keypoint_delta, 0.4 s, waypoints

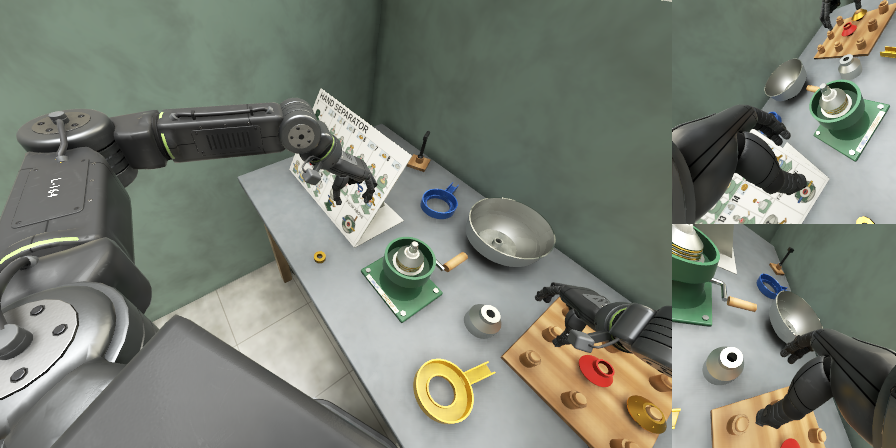R 393 492 181, 1 100 0, 18 0 98, 69, tips 13 -2 104, 20 80 105, 5 80 105, -8 34 55, -18 33 50. L 35 414 412, 0 100 0, -98 0 -21, 46, tips 12 -10 105, 20 -68 105, 5 -69 105, -8 -34 55, -18 -33 50. Base. Head 28 50. Camera 1415, 0 77 64, 100 0 0

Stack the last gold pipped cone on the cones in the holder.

R627544413504500504494500496t500500500i500500500m500500500r500500500l501499500 L500500500500500500500500500t500500500i500500500l500500500 B500500500
